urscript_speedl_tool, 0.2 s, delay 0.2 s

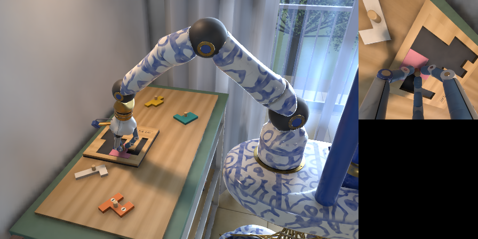R -223 678 848, -17 97 15, 27 -10 96, 16, tips 0 -18 145, 13 7 145, -14 7 145. Base. Camera 729, -1 56 83, 100 2 0

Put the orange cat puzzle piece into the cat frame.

speedl(in_tool([-0.049, -0.172, -0.086, 0.04, 0.11, -0.27]), a=5)
rq_move(208)
set_thumb([0.000, -0.005, 0.002])
set_index([0.006, 0.002, 0.003])
set_middle([-0.006, 0.004, 0.003])
set_base([0.000, 0.000, 0.00])
